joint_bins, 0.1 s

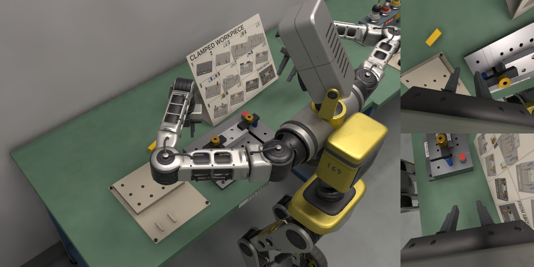R joints 103 84 -98 120 -63 74 -52, 351 -259 151, 4 50 -86, 100 -8 0, 41. L joints 90 53 -84 110 93 -96 13, 416 216 127, -1 0 -100, -70 -71 1, 33. Torso joints 410. Base. Camera -303 875 1185, 48 -48 -74, -71 -71 1

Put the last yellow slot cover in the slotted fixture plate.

128 128 128 128 128 128 128 95 126 123 128 109 124 129 93 76 129 128 128 128
